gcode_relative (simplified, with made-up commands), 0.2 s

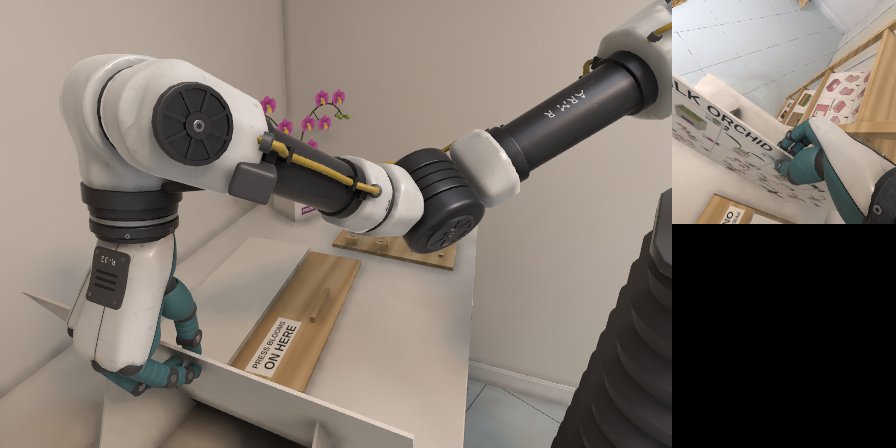R 475 -472 1058, -40 -14 -90, 86 28 -43, 0, tips 15 41 124, 24 53 125, 3 53 125, -10 41 57, -22 40 52. Base. Camera 584 -206 1333, -69 -56 -46, -64 77 2

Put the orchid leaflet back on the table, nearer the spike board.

G91 G1 X-24.2 Y-9.1 Z10.2 A1.2 B-3.0 C-0.4 S0.0
M100 (little) -0.5 1.2 -1.3
